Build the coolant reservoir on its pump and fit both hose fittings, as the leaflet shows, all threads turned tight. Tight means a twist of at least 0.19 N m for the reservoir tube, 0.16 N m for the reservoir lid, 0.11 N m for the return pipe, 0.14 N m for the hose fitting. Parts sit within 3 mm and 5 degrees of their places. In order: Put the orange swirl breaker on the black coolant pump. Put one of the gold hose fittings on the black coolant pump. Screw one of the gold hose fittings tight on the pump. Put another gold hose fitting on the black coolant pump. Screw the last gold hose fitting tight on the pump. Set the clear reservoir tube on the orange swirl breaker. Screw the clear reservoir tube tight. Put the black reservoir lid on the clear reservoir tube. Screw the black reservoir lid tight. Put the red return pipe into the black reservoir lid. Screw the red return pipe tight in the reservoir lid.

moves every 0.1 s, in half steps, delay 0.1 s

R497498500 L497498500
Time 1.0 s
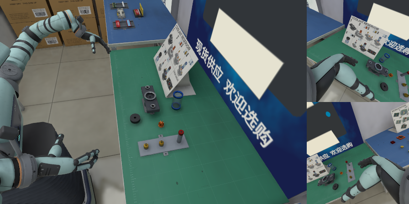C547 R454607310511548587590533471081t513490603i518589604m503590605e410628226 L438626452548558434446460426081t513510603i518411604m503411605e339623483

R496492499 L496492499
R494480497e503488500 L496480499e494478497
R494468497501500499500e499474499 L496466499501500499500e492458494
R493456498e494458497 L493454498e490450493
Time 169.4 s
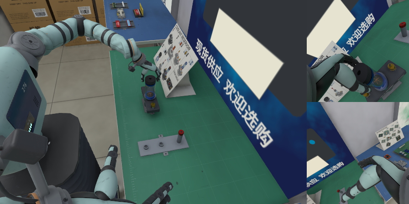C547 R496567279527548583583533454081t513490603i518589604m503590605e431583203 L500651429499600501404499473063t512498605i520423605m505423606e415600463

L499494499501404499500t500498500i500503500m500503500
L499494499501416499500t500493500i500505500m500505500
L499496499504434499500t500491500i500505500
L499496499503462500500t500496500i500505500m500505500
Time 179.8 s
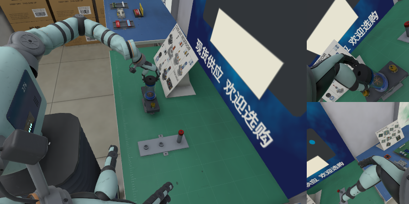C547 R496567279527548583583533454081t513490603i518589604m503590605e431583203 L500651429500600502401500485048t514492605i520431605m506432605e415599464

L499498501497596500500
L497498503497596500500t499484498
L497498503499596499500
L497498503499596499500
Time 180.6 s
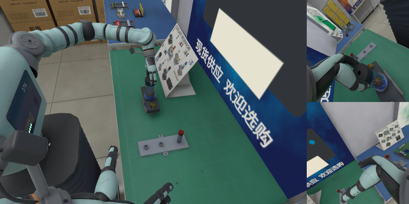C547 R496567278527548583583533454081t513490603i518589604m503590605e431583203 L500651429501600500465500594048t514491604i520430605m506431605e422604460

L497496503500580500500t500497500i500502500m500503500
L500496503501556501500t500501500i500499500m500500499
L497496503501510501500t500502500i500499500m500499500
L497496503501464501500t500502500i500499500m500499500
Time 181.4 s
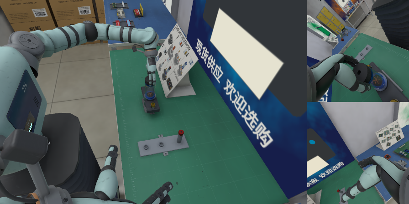C547 R496567279527548583583533454081t513490603i518589604m503590605e431583203 L500651429501600501469500595058t514496605i521424605m506425605e425604458

L499496499499402499500i499500500
L497496497499404499500i500501500
L497498497499404499500
L497498497499404499500
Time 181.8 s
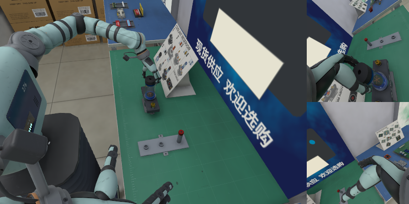C547 R496567279527548583583533454081t513490603i518589604m503590605e431583203 L500651429500600501413499550063t513499605i520423605m506423605e413598464

L497496497499404499500
L499496499501404499500
L500496500501402499500
L500496500501402499500
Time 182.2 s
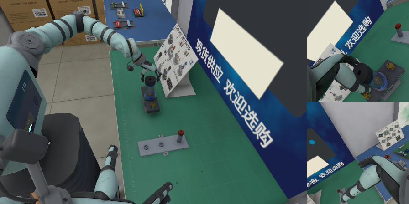C547 R496567279527548583583533454081t513490603i518589604m503590605e431583203 L500651429499600501402499480063t513499605i520423605m506423605e413596464

L499496499501402499500
L499496499503404500500t500497500i500503500m500503500
L499496499503416500500t500495500i500505500m500505500
L500496500503434500500i500505500m500505500
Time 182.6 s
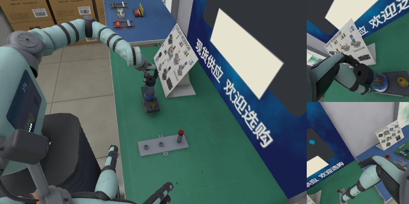C547 R496567279527548583583533454081t513490603i518589604m503590605e431583203 L500651429499600500440500420060t513498605i520425605m506424605e426599459

L499496499503462500500t500495500i500505500m500505500
Lt499500500i500505500m500505500
Lt500497500i500501500m500501500
Lt500492500i500502500m500502499
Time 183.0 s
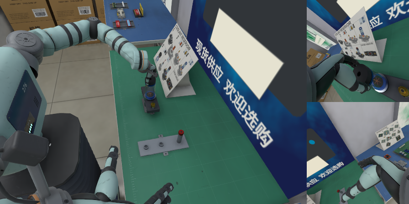C547 R496567278527548583583533454081t513490603i518589604m503590605e431583203 L500651429499600501460501408052t512495605i520431605m506430605e433598454

L499498501500504500500t501485499i499505500m500504499
L499498501500526500500t501483499i499507500m500506499
L499498501500552500500t501482498i499509499m500508499
L497498503499576499500m500509499
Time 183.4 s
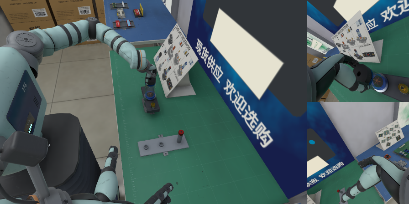C547 R496567278527548583583533454081t513490603i518589604m503590605e431583203 L500651429499600501452500412049t513492605i520431605m505431605e431598455

L497498503499590499500
L497498503500596500500m500508499
L497498500500596500500t500482498
L497498500497596500500
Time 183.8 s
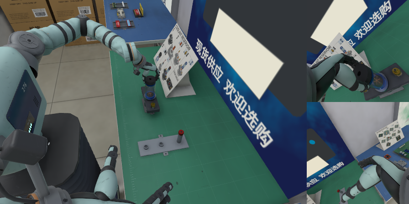C547 R496567279527548583583533454081t513490603i518589604m503590605e431583203 L500651429499600502406500466048t514492605i520431605m505431605e418599462

L496498501497598500500
L497498503499596499500
L497498503499594499500
L497498503497596500500
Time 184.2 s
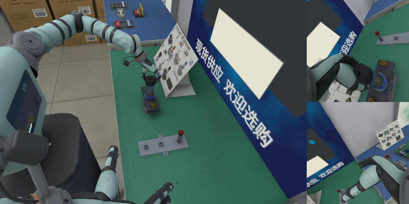C547 R496567278527548583583533454081t513490603i518589604m503590605e431583203 L500651429500600502407499537048t513491605i520431605m505431605e411596465

L499498504497596500500
L500496503497596500500t499484498i499510499
L499496501499596499500
L497496503500596500500
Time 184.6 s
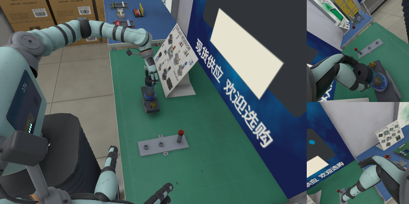C547 R496567278527548583583533454081t513490603i518589604m503590605e431583203 L500651429501600500455500589048t514491605i520430605m505430605e418602462

L497496503500594500500t499489499i500508500m500507499
L500496503500580500500t500496500i500503500m500503500
L500496503500556500500t501501500i500499500m500501500
L497496503501510501500t500502500m500499500
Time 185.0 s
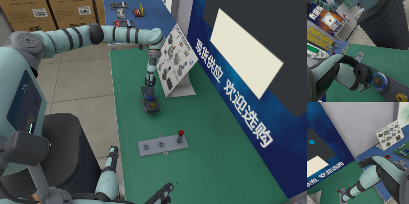C547 R496567278527548583583533454081t513490603i518589604m503590605e431583203 L500651429501600499516501599049t514491605i521429605m505429606e433604453

L497496503501466501500t500502500i500499500m500499500
L497498503500432500500t500503500i500498500m500498500e447498537
L496498501500412500500t500506500i499495500m500495500
L496498501500406500500i499494500
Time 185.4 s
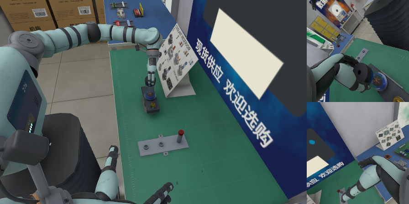C547 R496567279527548583583533454081t513490603i518589604m503590605e431583203 L500651429500600500485500599054t514494605i521427605m505427606e429604456

L497498500500404497500t499504500
L499496499500404497500i500499500
L497496497499404499500i500501500
L496496499499404499500
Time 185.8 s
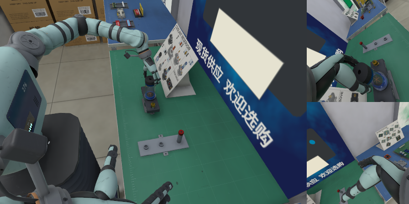C547 R496567279527548583583533454081t513490603i518589604m503590605e431583203 L500652429500600501429499571063t513498605i520422605m506423606e415599464

L497498497499406499500
L497498497500406497500
L499496499501404499500
L500496500501404499500
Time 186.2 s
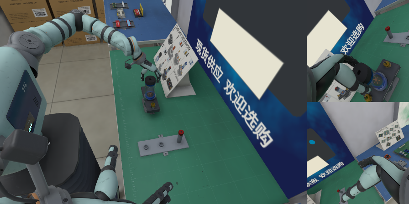C547 R496567279527548583583533454081t513490603i518589604m503590605e431583203 L500652429499600501400499497063t513499605i520423605m506423606e412594465

L500496500501404499500
L499496499501404499500
L499496499503408500500t500498500i500503500m500502500
L499496499504418501500t500493500i500505500m500505500
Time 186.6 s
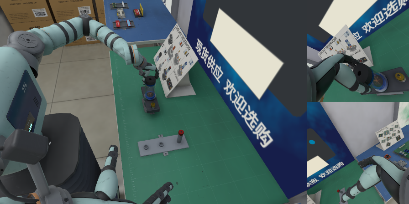C547 R496567279527548583583533454081t513490603i518589604m503590605e431583203 L500651429500600500427500431063t513499605i520423605m506423606e422598461

L500496500503434500500t500491500
L499496501503462500500t500496500i500505500m500505500
L497496500t501502500i500505500m500505500
Lt501500500i501500500m500501499
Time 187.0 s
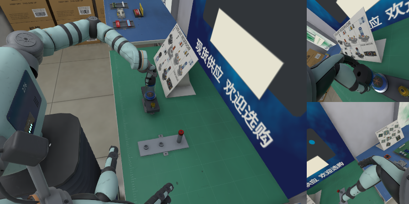C547 R496567278527548583583533454081t513490603i518589604m503590605e431583203 L500651429500600501459500409054t512495605i520429605m505429606e433597455

Lt501495500i500501500m500501499
Lt501487500i500504500m500505499
Lt501481499i499508500m500508499
hold
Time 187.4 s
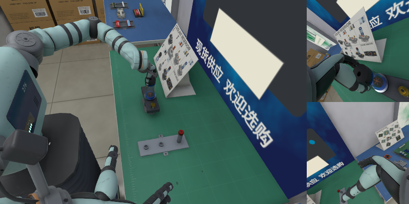C547 R496567278527548583583533454081t513490603i518589604m503590605e431583203 L500651429499600501459501409050t513494605i520431605m505431605e433597454

L497498503500514500500t501483498
L497498503500540500500t501485498m500506499
L497498503500564500500t500486498i500505499m500505499
L497500503497584500500t500488499i500504499e439498535
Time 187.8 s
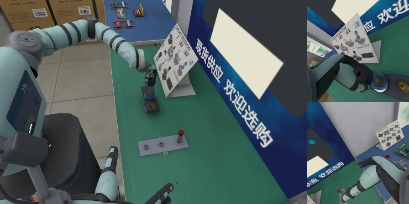C547 R496567278527548584583533454081t513490603i518589604m503590605e431583203 L500651428499600501442501419048t513493605i520432606m505432605e430598456

L497498503497594500500t499491500i500502500m500503500
L497498503499596499500t499494500i500501500m500501500
L499498501499598499500t498496500i500501500
L499498501499598499500
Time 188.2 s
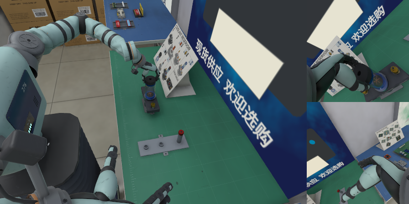C547 R496567278527548583583533454081t513490603i518589604m503590605e431583203 L500651429499600501403500475050t514493605i520430605m505431605e417597463

L497498503499596499500t498494500i500503500m500503500
L497498503497596500500t498492499i500504500m500504499
L497498503497596500500t498491499i499505500m500505499
L500498503499596499500t498490499i499507500m500507499
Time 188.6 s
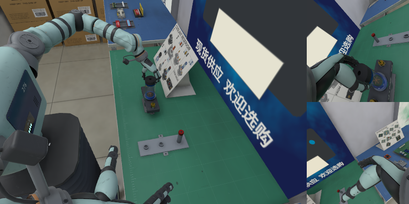C547 R496567278527548583583533454081t513490603i518589604m503590605e431583203 L500651429500600501411499546049t513492605i520430605m505430605e412595465

L499498501499596499500t498492499
L499498501497596500500t498494500i500505500m500505500
L499496501499598501500t499496500i500504500m500504500
L499496501500598500500t499497500m500504500
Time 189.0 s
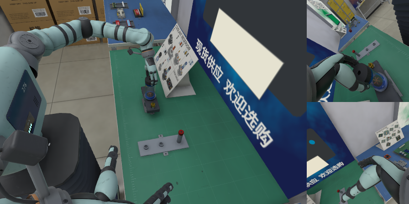C547 R496567278527548583583533454081t513490603i518589604m503590605e431583203 L500651429501600500464500593049t513491604i520430606m505430605e420601461

L499496501500586500500t500498500i500502500m500502500
L499496501500570500500t500499500i500501500m500501500
Lt500501500i500499500m500499500
L497498503500486500500t500502500i500499500
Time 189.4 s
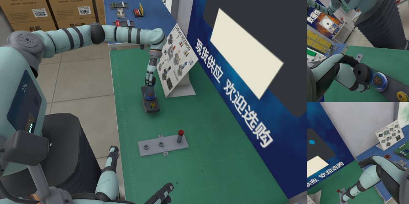C547 R496567278527548583583533454081t513490603i518589604m503590605e431583203 L500651429501600499521501598050t513492605i521429606m505429606e435603452

L496498501501446501500t500503500i500498500m500498500
L496498501501418501500t500503500i500498500m500497500
L496498501501404499500t500505500i499495500m500495500e423486547
L497498500500400497500
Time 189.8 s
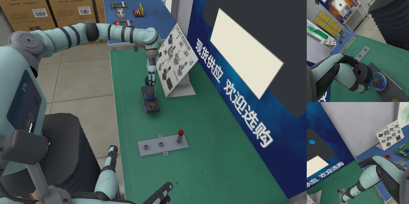C547 R496567279527548583583533454081t513490603i518589604m503590605e431583203 L500652429500600501476499597056t513495605i521426606m505426606e427603457

L497498500499400499500i500498500
L499496499499400499500
L497496497500400497500
L496496496500402497500
